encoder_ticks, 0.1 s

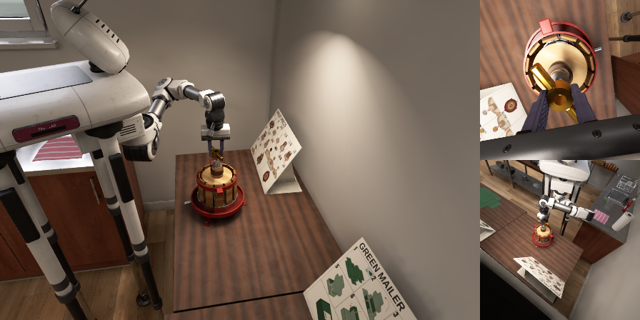R joints -50 102 65 138 63 97 29, 506 -111 1079, 0 0 -100, -85 52 0, 33. Torso joints 670. Base. Camera -40 -949 1730, 52 64 -57, 79 -62 2
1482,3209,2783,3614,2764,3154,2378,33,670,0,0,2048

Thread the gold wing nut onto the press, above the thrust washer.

1481,3206,2789,3618,2770,3150,2374,0,670,0,0,2048
